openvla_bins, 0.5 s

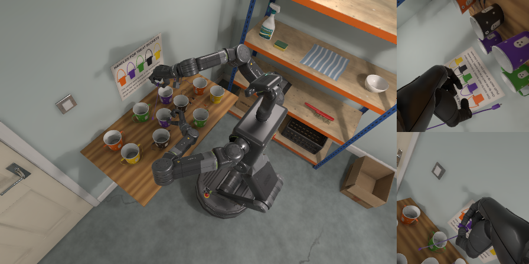R -206 -234 1116, -36 40 84, -89 -42 -18, 0, tips 18 36 106, 19 54 108, 6 45 62, -10 43 56, -22 42 51. L -180 -100 1342, -93 -27 23, -35 79 -50, 11, tips 17 -29 107, 17 -66 107, 7 -44 74, -10 -40 66, -21 -39 60. Base. Camera 2143, 7 -52 -85

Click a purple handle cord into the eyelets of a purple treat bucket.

128 128 128 128 128 128 1 128 128 128 128 128 128 128 128 128 128 128 128 128 128 128 124 125 122 128 129 130 31 128 128 128 128 128 128 128 128 128 128 128 128 128 128 128 128 128 128
